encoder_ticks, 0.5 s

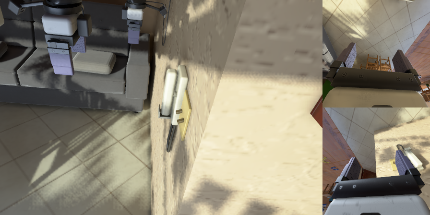R joints 125 60 -111 99 -70 95 -142, 500 -370 1518, 2 4 -100, 3 100 4, 90. L joints 91 10 -78 65 86 -102 55, 621 22 1432, 0 0 -100, 0 -100 0, 94. Torso joints 669. Camera 654 -859 1773, 10 79 -61, 99 -3 12
3476,2731,780,3169,1246,3127,436,90,3087,2157,1161,2790,3027,892,2679,94,669

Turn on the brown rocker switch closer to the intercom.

3405,2765,809,3171,1283,2947,552,23,3087,2157,1161,2790,3027,892,2679,94,669
